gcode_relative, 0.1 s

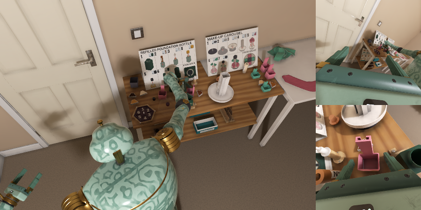R 423 -725 43, -43 -55 -71, -80 60 1, 87. L 426 361 263, 51 -86 -7, -80 -51 31, 110. Base. Camera -304 77 1338, 49 -34 -80, -62 -78 -5

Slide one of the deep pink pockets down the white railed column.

T1 G91 G1 X0.3 Y0.1 Z0.1 A0.0 B0.0 C0.0 S46.6
